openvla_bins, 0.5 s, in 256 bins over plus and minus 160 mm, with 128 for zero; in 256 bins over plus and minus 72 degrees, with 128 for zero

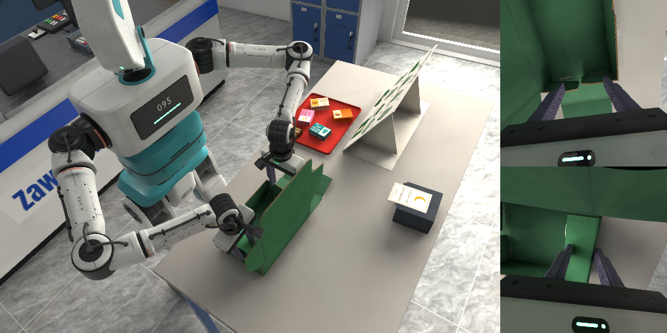R -14 246 1076, 20 55 81, -59 73 -35, 50. L 114 72 1182, 12 65 75, -76 -42 49, 86. Base. Camera 1818, -12 -65 -75

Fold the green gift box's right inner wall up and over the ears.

124 146 142 119 124 133 67 128 128 128 128 128 128 172 128 128 128
